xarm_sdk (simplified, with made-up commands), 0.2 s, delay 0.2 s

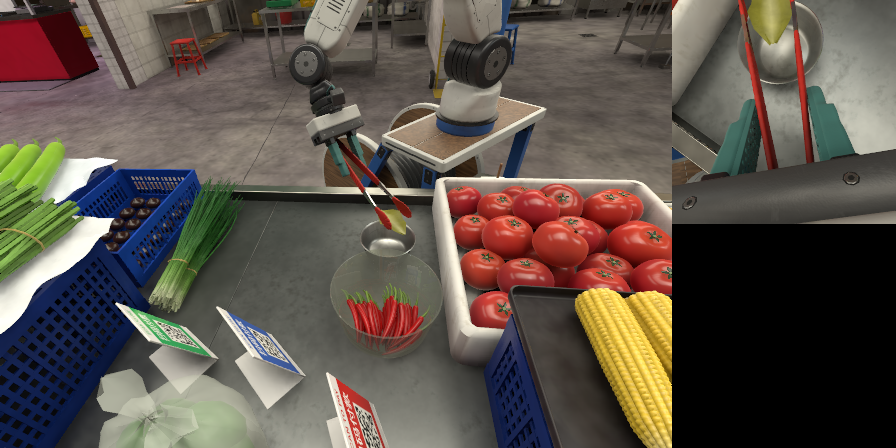R 301 -527 912, 59 -1 -81, -3 -100 0, 36. Camera 795 -908 1277, -64 42 -64, 60 80 -7
arm.set_servo_cartesian([301.2, -527.1, 911.7, -179.9, -36.1, -1.6])
arm.set_gripper_position(276)

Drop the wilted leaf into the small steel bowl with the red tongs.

arm.set_servo_cartesian([290.2, -527.5, 867.0, -180.2, -35.8, -0.3])
arm.set_gripper_position(262)
